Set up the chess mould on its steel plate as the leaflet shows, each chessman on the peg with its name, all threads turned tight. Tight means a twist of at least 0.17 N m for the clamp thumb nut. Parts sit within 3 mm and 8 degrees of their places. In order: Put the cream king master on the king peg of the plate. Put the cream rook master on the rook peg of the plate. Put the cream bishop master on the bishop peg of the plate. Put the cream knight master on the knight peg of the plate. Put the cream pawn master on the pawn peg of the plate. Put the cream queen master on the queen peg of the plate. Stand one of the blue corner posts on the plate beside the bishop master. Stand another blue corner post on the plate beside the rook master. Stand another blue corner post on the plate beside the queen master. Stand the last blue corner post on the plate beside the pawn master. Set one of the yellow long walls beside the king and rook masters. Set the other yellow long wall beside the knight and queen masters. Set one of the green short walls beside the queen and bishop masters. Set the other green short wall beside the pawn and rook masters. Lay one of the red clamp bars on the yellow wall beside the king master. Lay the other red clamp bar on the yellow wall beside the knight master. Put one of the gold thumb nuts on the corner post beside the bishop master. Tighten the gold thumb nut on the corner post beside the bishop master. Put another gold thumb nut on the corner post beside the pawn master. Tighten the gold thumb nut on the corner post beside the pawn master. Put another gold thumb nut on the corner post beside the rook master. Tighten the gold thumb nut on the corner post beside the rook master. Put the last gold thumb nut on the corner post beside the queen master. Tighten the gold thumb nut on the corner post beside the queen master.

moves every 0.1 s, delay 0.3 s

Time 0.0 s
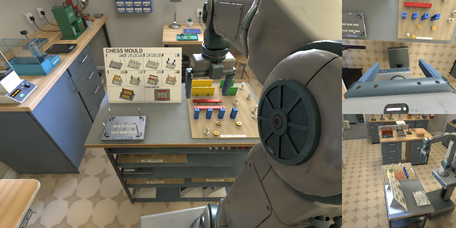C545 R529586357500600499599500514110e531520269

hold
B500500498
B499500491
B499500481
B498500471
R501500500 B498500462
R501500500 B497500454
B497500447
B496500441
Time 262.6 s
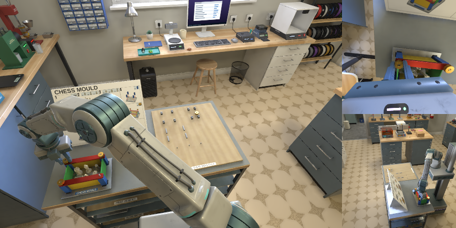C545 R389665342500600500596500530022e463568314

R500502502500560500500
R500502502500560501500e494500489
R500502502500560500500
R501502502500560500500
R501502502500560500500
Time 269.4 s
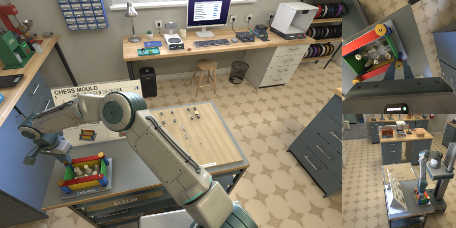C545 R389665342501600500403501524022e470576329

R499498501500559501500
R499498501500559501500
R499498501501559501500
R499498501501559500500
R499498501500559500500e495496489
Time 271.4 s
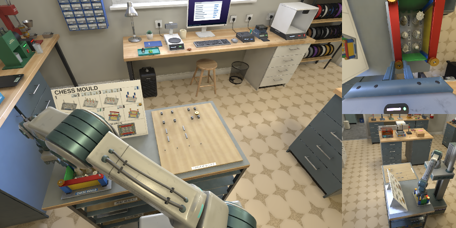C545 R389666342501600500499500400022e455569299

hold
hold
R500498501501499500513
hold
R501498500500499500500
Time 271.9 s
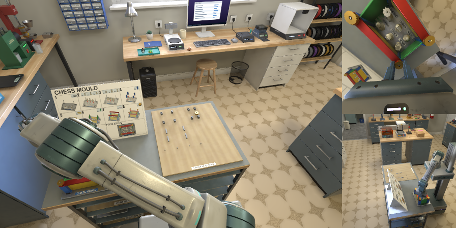C545 R389666342501600500458500409022e454570297

hold
R501501500500496500500
R501501500500475500500
R501500500500454500500
R501500500500443500500
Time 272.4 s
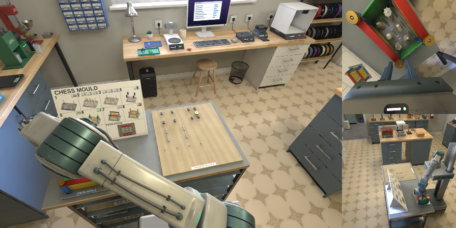C545 R389665342500600500458500409035e454569297

R500500500501441500500
R500500500501441500500
R500500500500442499500
R501500500500442499500
R501500500500441500500
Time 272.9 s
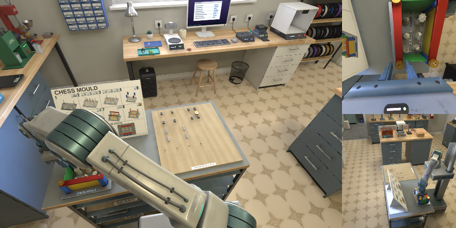C545 R389666342500600500535500406035e457568302

R500500499500441500500
R500500500500441499500
R500500500500441499500
R501499500500442500500
R501499500500442500500
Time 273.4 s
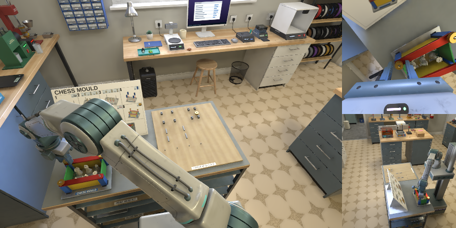C545 R389666342500600500599500488035e460568309

R500500501500441500500
R500501500500441499500
R501500500500442499500
R501499500500442500500
R500499501500441500500
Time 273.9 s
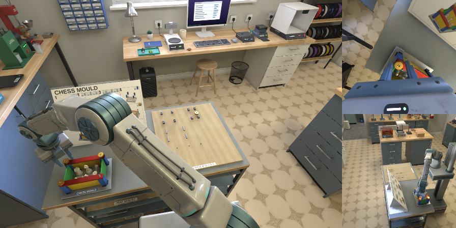C545 R389665342500600500547500589035e465570318

R500500501500441500500
R500500500500441500500
R500500499500441500500
R501500500500441500500e506510514
R500500500500442500500
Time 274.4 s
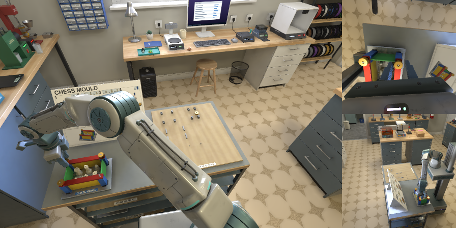C545 R389665342500600500443500582035e468573325

R500500500500442500500
R500500499501441500500
R500499500501441500500
R500500500500441500500
R499500500500441500500
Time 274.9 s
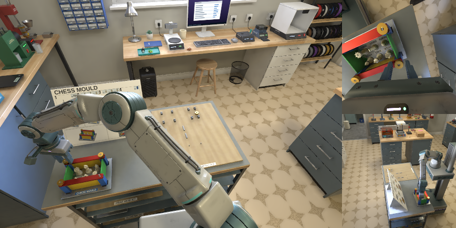C545 R388665342500600500401500487035e471577331

R500500500500442500500
R500500500500446500500e504512510
R501500500500465500500
hold
hold
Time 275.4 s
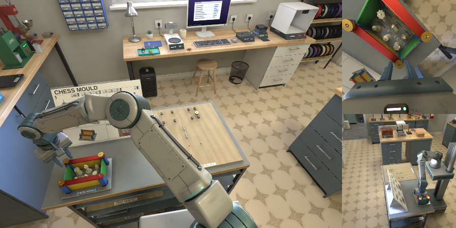C545 R388665342500600500456500410035e472581334

hold
R500500500500500500465
hold
hold
hold
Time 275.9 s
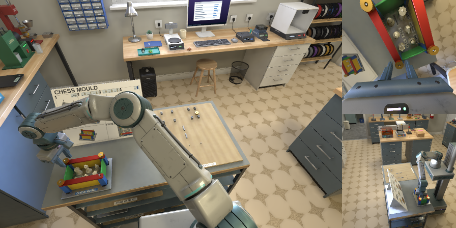C545 R388665342500600500485500401035e473583336

R500499501500504500500
R500499500500524500500
R500499500500546500500
R500499500500557500500
R500499500500559500500
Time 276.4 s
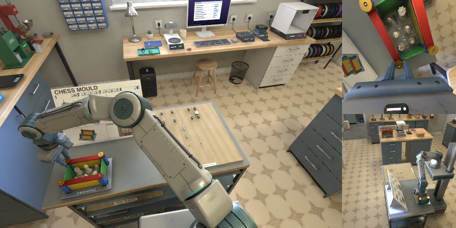C545 R388665342500600500483500401022e473583336

R500499501500559500500
R500499501500559500500
R500499501500559501500e497492493
R500499501500559500500
R500499501500559500500
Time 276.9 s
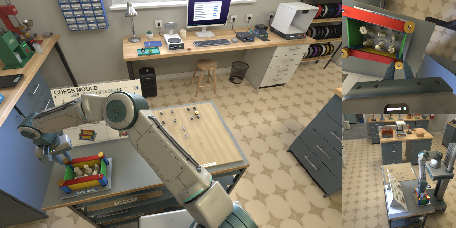C545 R388665342501600500405500469022e470577330

R500499501501559500500
R500499501501559500500
R500500501500559500500
R500500501500559501500
R500500501500559500500
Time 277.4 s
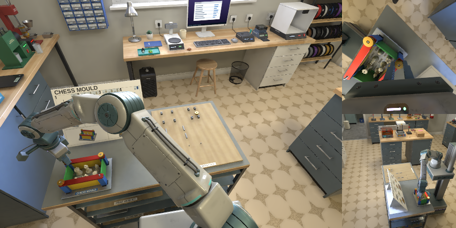C545 R389665342501600500429501571022e468573325

R500500501500559500500
R500500501500559500500
R500500501501558500500
R500500501500558500500
R500500501500559500500
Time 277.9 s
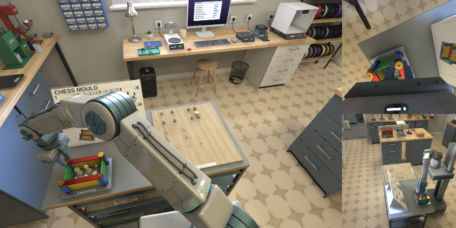C545 R389665342500600499520500598022e465570319

R500500501500559500500
R500500501501559500500
R500500501501559500500e494498488
R500500501500559500500
R500500501500559501500
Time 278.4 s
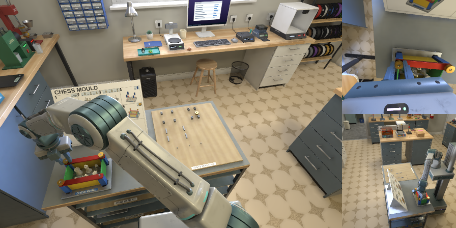C545 R389665342500600499596500528022e462568312

R500500501500559501500
R500500501500559500500
R500500501500559500500
R500500501501559500500
R500500501500558500500
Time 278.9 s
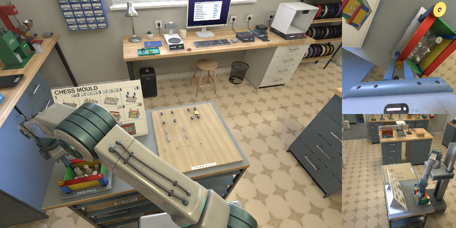C545 R389666342500600499560499420022e457568303

R500500501500554500500
R500500501501535500500
hold
hold
hold
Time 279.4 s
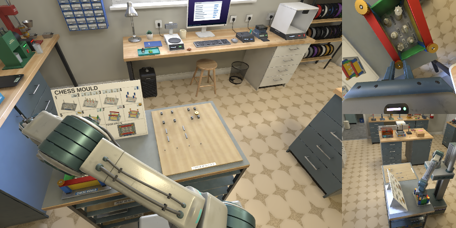C545 R389666342500600500469500405022e454569297

R500499501500499500513
hold
hold
hold
R500501499500487500500
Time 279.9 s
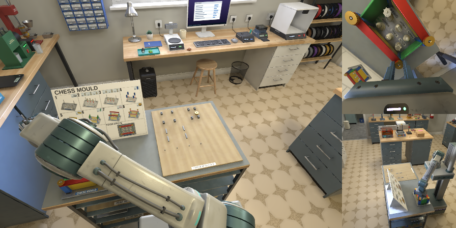C545 R389666342500600500458500409034e454570297

R500501499500464500500
R501500501501447500500
R501500501501441500500
R501500499500441500500
R501500499500441499500
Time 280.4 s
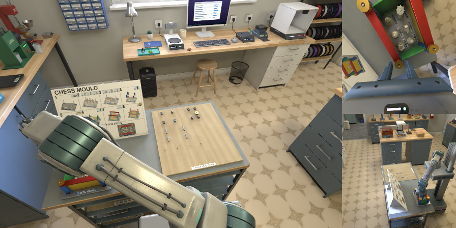C545 R389666342500600500503500400035e455569299

R501500500500441499500
R500500500500441500500
R500500500500441500500
R501499500500442500500
R501500500500442499500
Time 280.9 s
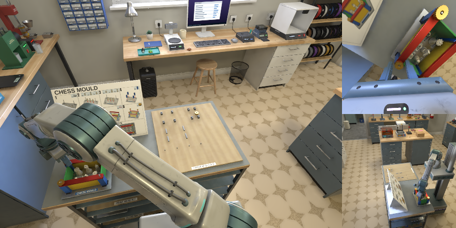C545 R389666342500600500585500448035e458568305

R500500500500441499500
R500500500500441500500
R500500501500441500500e509504517
R501500500500441500500
R500500500500441500500
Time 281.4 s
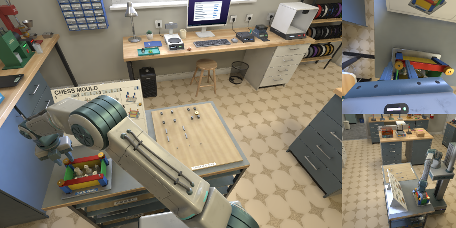C545 R389666342500600500579500561035e463569314

R500499500500441500500
R500499500500442500500
R501500501501442500500
R501500500501441499500
R500500499500441499500
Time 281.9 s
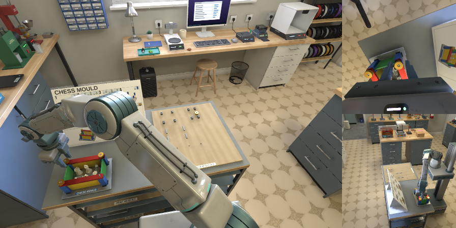C545 R389665342500600500493500600035e466571321

R500500500500441500500
R500500500500441500500
R500499500500441500500
R500500500500441500500
R500500500500441500500e505512513
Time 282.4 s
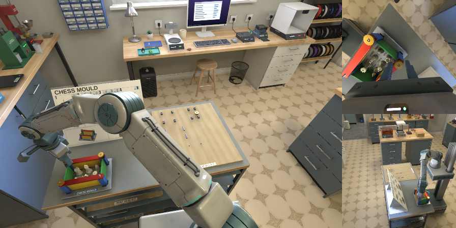C545 R389665342500600500404500529035e470575328

R500500500500441500500
R500500500500442500500
R500500500500442500500
R500500499500441500500
R500500500500454500500
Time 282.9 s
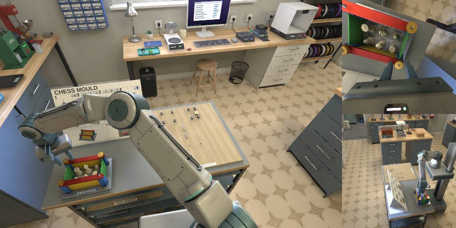C545 R388665342500600500423500436035e472579333

R500500500500477500500
hold
hold
R500500499500501500465
hold
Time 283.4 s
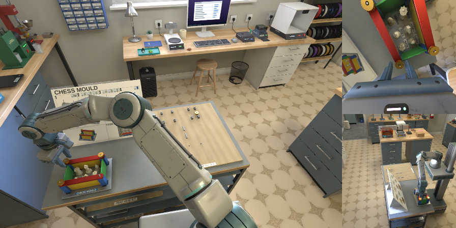C545 R388665342500600500487500401035e473583336

hold
hold
R500500500500504500500
R500500501500523500500
R500500501500544500500
R500500501500555500500e498493494
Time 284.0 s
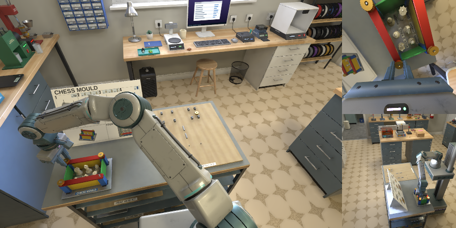C545 R388665342500600500487500401022e473583336

R500500501500557500500
R501500501500557500500
R501500500500557500500
R501500500500557500500
R501500500500557500500
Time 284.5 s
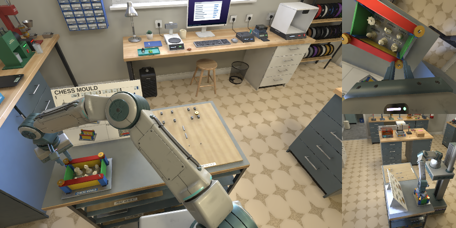C545 R388665342500600500422500437022e472580333

R500500501500557500500
R500500501500557500500
R500500501501557500500e497493490
R500500501501557500500
R500500501500557500500
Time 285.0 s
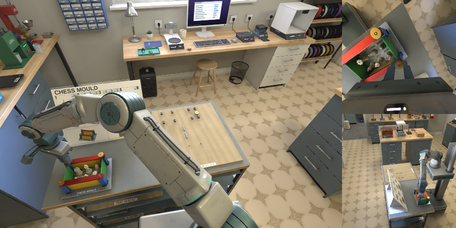C545 R389665342500600500407501537022e469575328

R500500501500557500500
R500500501500557500500
R500500501500557500500
R500500501500557500500
R500500501500557500500
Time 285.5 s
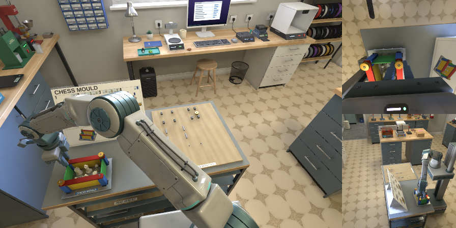C545 R389665342500600500487500599022e467571322

R500500501501557500500
R500500501501557500500
R500500501500557500500
R500500501500556500500
R500500501500556500500
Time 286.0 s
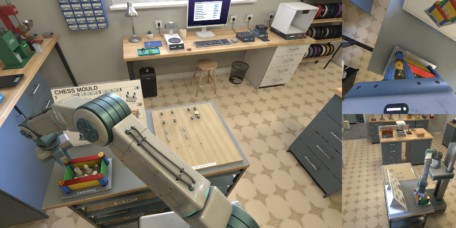C545 R389665342500600500586500551022e462568313

R500500502501557500500
R500500502501557500500
R500500502501557500500
R500500502500557501500
R500500501500557501500
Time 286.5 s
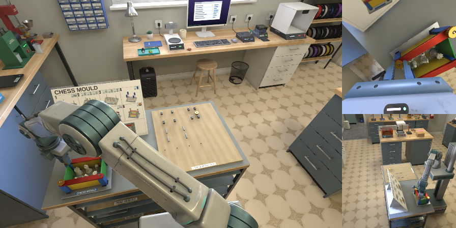C545 R389666342500600499592499460022e459568307

R500500501501557500500
R500500501501554500500e495502490
R500499501500534500500
R501499501500513500500
hold
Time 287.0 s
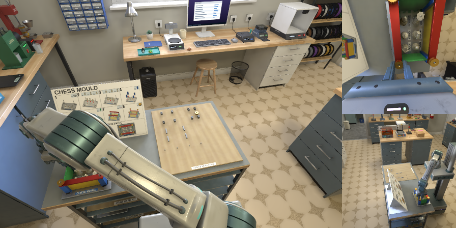C545 R389666342500600500501500400022e455569299

hold
R500499501500512500500
R500499501500522500500
R500499501500517500500
hold
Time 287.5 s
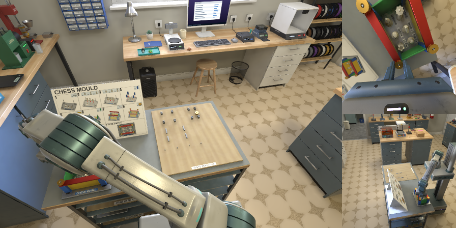C545 R389665342500600500479500402022e455569298

hold
R501499501501501500513
hold
hold
R500501499
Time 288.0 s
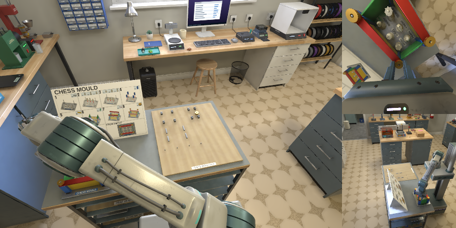C545 R388665342500600500461500408022e454569298

R500499499
R502488500
R505478502500498500500
R520480512500493500500
R537489522500488500500
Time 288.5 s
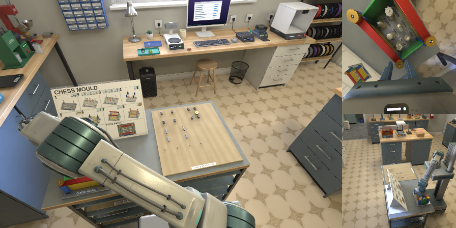C545 R389665342500600500460501408035e454569297

R547497529499485500500
R548501529499484500500
R547504529500484499500
R548504528500485499500
R549503529500485500500
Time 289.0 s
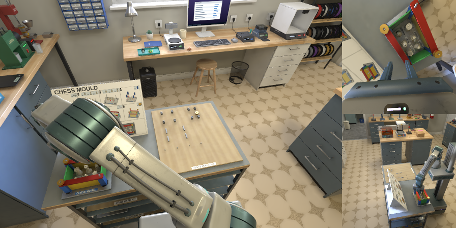C545 R402658350500600500475500403035e463559301

R548503529500484500500
R548503529500484499500
R548504529500485499500
R548503529500485500500
R548503529500484500500
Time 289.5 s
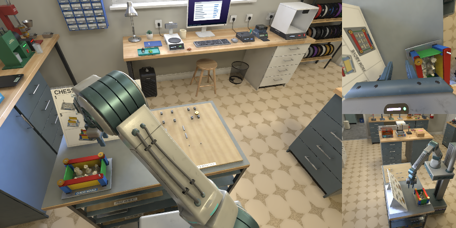C545 R428660366500600500504500400035e475552311

R548504528500484500500
R547504528500484499500
R548503529500484499500
R548503529500485500500
R548503529500485500500
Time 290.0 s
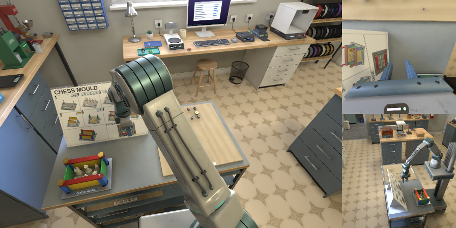C545 R456662382500600500536500407035e491549323

R548504529500484499500
R548504529500484499500
R548504529500485500500
R547503528500485500500
R548503528500484499500
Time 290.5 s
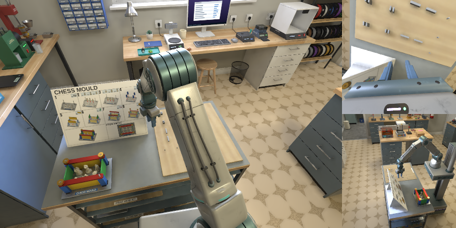C545 R479664396501600500559499419035e502550332

R547503528500484500500
R548504529500484500500
R549504529500484500500
R548504528500485499500
R547503528500485499500
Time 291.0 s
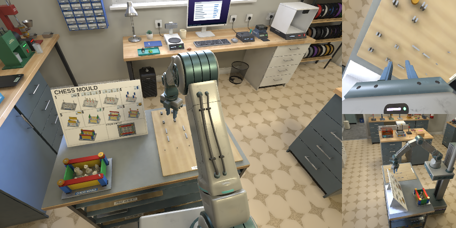C545 R504666412501600500580499440035e517556341

R546503528500485500500
R543506526500486500500
R537510522500488500500
R522514514500492500500
R509515505
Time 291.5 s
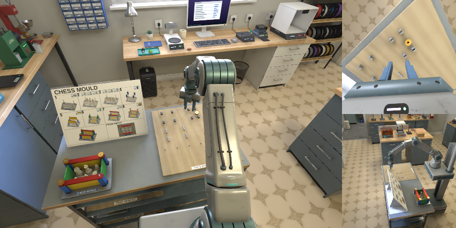C545 R533668428501600499595499468035e535569352

R501510501
hold
hold
hold
R500507500
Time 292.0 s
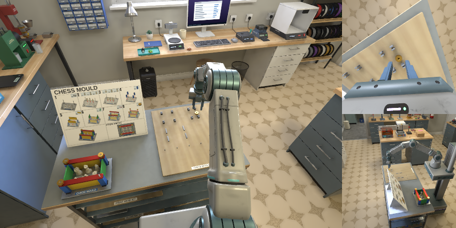C545 R541674433501600499597499477035e539575355

R500515500501500500500
R500520501
R501519501
R501516500
R500511500
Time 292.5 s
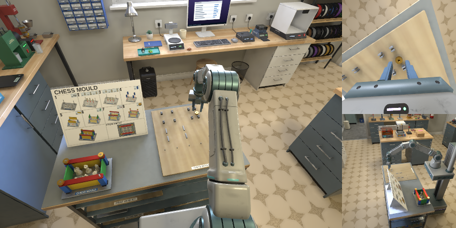C545 R540679433501600500597499477035e539578356

hold
R500502500
hold
hold
R500499500500500500465
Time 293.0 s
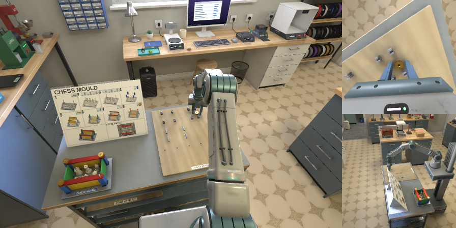C545 R541684433501600500597499477035e539581357

hold
hold
hold
R500498500
R500490500
